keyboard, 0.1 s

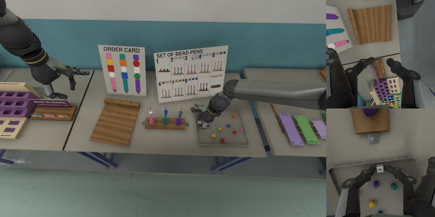R 213 740 358, -16 99 5, 5 -4 100, 24, tips 0 -22 144, 23 102 129, 0 20 146, -23 103 129. L -362 429 336, 1 100 0, -33 0 -94, 27, tips 0 23 144, 23 -100 131, 0 -22 146, -23 -102 129. Base. Head 2 59. Camera 763, 0 86 52, 100 0 0

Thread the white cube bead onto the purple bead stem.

R> x6 thumb 0 -5 0 middle 0 6 0
